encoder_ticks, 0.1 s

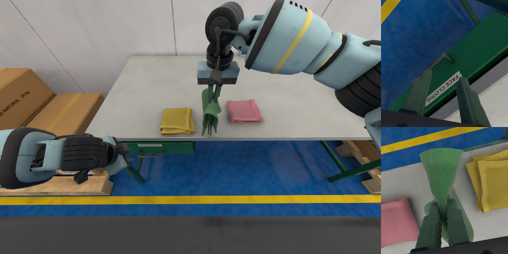R joints 126 19 -86 82 -85 97 -117, 555 -77 971, 0 0 -100, -1 100 0, 9. L joints 111 61 -105 138 46 -76 29, 420 242 808, 41 1 -91, 76 55 35, 34. Torso joints 371. Base. Head 0 52. Camera 202 0 1266, 61 0 -79, 0 -100 0
3479,2270,1073,2986,1080,3155,717,9,3313,2746,858,3623,2569,1185,2376,34,371,0,0,2048,2048,2640

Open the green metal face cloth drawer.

3478,2271,1074,2986,1080,3154,716,5,3272,2718,824,3633,2432,1170,2381,34,371,0,0,2048,2048,2640
